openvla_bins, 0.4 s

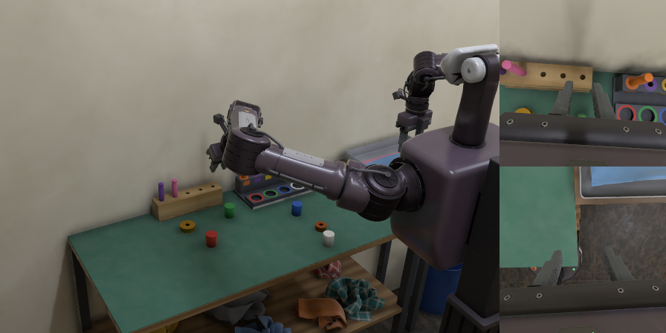R 506 -63 1893, -3 87 49, 82 -26 52, 60. L -95 0 1823, -32 47 82, 86 -22 46, 28. Base. Camera 1038, 4 -87 -49

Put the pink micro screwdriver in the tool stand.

127 128 128 128 128 128 138 70 144 99 128 128 128 65 128 128 128
